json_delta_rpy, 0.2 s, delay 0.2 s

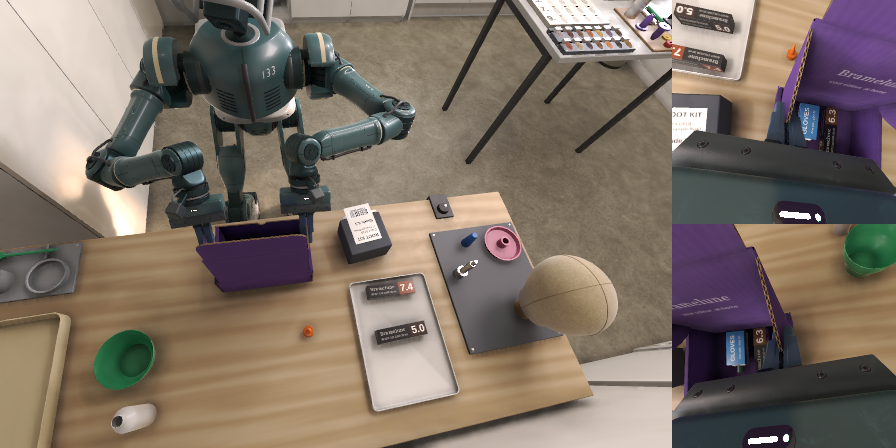R 579 -122 161, 63 4 -78, 6 -100 -1, 2. L 581 101 162, 63 -4 -78, -7 -100 0, 2. Base. Camera 883 52 853, -42 16 -89, 18 98 9

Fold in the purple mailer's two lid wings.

{"right": {"position": {"x": -9.2, "y": 1.2, "z": -8.5}, "rotation": {"roll": -0.3, "pitch": -7.6, "yaw": -0.8}, "grip": 0.00}, "left": {"position": {"x": -9.0, "y": -0.1, "z": -9.4}, "rotation": {"roll": 0.0, "pitch": -7.7, "yaw": 0.6}, "grip": 0.00}}
